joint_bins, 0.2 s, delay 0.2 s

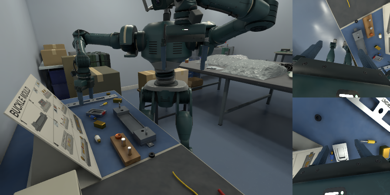R joints 51 101 -74 131 76 -73 -50, 262 -422 881, -2 -10 -100, -99 10 1, 79. L joints 105 24 -86 87 -77 101 -114, 471 76 1102, 0 0 -100, 0 -100 0, 110. Torso joints 398. Base. Camera 980 46 1188, -92 -17 -36, -17 99 -3

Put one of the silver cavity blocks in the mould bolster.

129 90 129 132 112 80 164 154 128 128 128 128 128 128 128 255 128 128 128 128
